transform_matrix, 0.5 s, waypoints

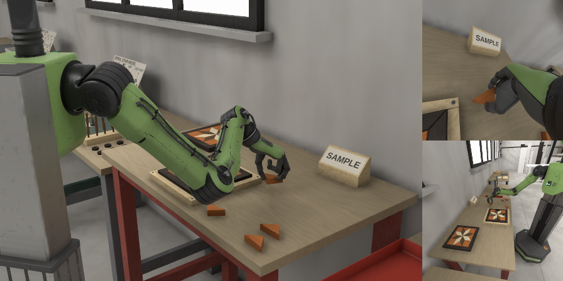R 486 -474 56, 4 -2 -100, 21 -98 3, 32, tips 15 22 124, 25 71 126, 5 67 125, -10 41 57. Base. Camera -885 -695 683, 90 27 -34, 27 -96 -4
matrix: 0.977 0.208 0.043 0.486 0.209 -0.978 -0.018 -0.474 0.039 0.027 -0.999 0.056; gripper: 0.032; thumb: 0.015 0.022 0.124; index: 0.025 0.071 0.126; middle: 0.005 0.067 0.125; ring: -0.010 0.041 0.057
base: 0.000 0.000 0.000

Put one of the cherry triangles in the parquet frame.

matrix: 0.845 0.532 0.045 0.519 0.532 -0.846 0.009 -0.396 0.043 0.017 -0.999 0.092; gripper: 0.017; thumb: 0.016 0.032 0.122; index: 0.023 0.063 0.124; middle: 0.006 0.065 0.124; ring: -0.010 0.042 0.056
